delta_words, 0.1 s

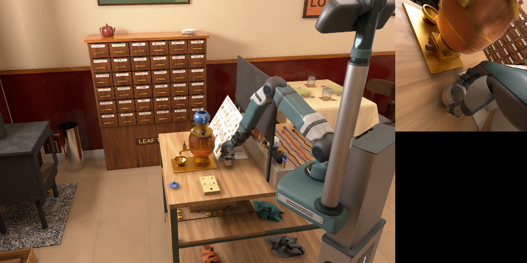R 167 918 1565, 8 99 6, -61 0 80, 52, tips 15 12 125, 21 80 126, 4 80 125. Base. Camera 974, 0 43 90, 100 1 0

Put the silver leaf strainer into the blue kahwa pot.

R up 16 close 15t501506500i500495500m500498500 B500500500
